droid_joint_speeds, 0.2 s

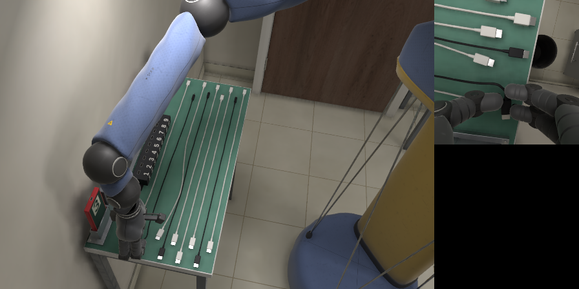R joints 65 25 -85 66 -75 -18 67, 858 -174 835, -1 1 -100, 50 86 0, 5, tips 0 -17 158, 15 7 160, -15 16 160. Torso joints 928. Base. Camera 896 324 1889, -28 -54 -79, -91 41 4

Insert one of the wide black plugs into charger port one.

[0.18, 0.22, -0.25, 0.56, 0.19, -0.02, 0.35, 1.00, 0.000, 0.000, 0.000, 0.000, 0.000, 0.000, 0.000, 0.000, 0.000, -0.006, 0.000, 0.000, 0.00]
